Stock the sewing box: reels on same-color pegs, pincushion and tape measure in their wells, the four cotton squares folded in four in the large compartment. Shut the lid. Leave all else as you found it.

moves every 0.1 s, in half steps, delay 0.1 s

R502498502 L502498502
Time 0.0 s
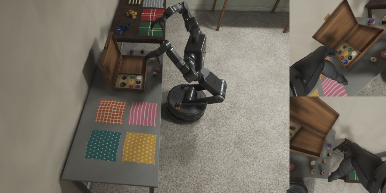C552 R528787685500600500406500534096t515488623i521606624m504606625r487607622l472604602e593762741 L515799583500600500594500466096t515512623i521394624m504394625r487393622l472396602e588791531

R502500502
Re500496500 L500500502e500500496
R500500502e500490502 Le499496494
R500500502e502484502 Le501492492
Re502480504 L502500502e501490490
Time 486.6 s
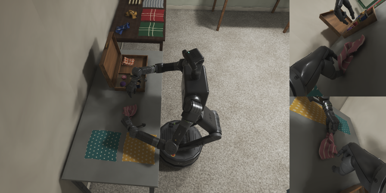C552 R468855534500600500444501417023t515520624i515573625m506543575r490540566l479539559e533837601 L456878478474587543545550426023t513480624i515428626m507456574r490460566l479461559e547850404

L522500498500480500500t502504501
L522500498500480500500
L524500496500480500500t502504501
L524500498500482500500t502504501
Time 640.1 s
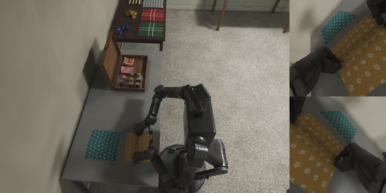C552 R483881447500600500401500487000t514536625i517550625m506545563r490543556l478542551e531837526 L482881395500600501598500480000t515463625i517448626m506456574r490460566l479461559e552860332

L500506500t503469486i506530484
Lm500500497r500500497l501499497
Lm500500497r500500497
Lm500500497l500500498
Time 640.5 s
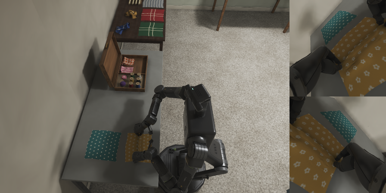C552 R483881447500600500401500487000t514536625i517550625m506545563r490543556l478542551e531837526 L482882395500600500598500479000t515462625i517449625m506456570r490460562l479460556e552860332

Lm500500497r500500497l500500498
Lm500500497l500500498
L498508500m500500497r500499497l500499498
Lm500500497r500499497l500499498
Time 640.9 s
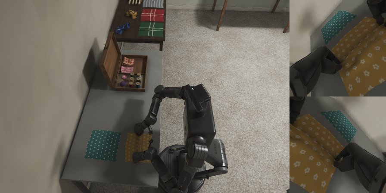C552 R483881447500600500401500487000t515536625i517550625m506545563r490543556l478542551e531837526 L482882395500600501598500479000t515462625i517449626m506456566r490459558l479459553e552860332

Lm500500497l500499498
L500506500m500499498r500499498
Ll500499499
Lm500499499r500498499
hold
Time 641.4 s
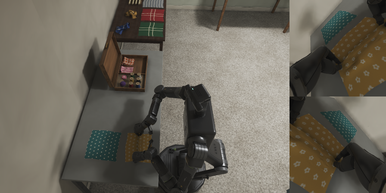C552 R483881447500600500401500487000t514536625i517550625m506545563r490543556l478542551e531837526 L482882395500600501598500479000t515462625i517449626m506455563r490457556l478458551e552860332

hold
hold
L500508500
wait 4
R498504502 L498502500
R498498502 L498494500
R498484502 L500482500
R500470500 L500468502
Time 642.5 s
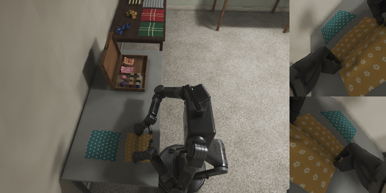C552 R482881447500600500401500487000t514536625i517550625m506545563r490543556l478542551e530837527 L482880395501600500598499479000t515462625i517449626m506455563r490457556l478458551e551860332

R502458500 L500458502
R502454500 L500452502
R498450502 L498450500
R498450500 L496450500500502502500
